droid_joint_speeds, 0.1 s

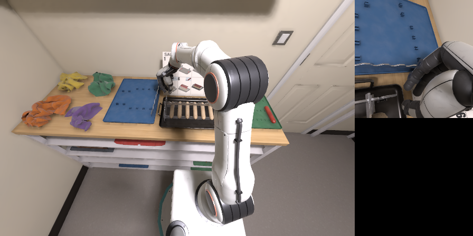R joints -18 24 88 7 50 -59, 667 259 978, -4 -14 -99, 62 77 -13, 17, tips 22 47 177, 34 85 178, 9 86 178, -14 57 94, -30 55 85. Torso joints 477. Base. Head 3 53. Camera 16 161 1535, 60 3 -80, 5 -100 0

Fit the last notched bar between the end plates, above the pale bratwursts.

[-0.13, 0.52, -0.84, -0.31, 0.79, -0.56, 0.88, 0.000, 0.000, 0.000, 0.000, 0.000, 0.000, 0.000, 0.000, 0.000, 0.000, 0.000, 0.000, 0.000, 0.000, 0.000, 0.000, 0.000, 0.000, 0.00, 0.00, 0.00]
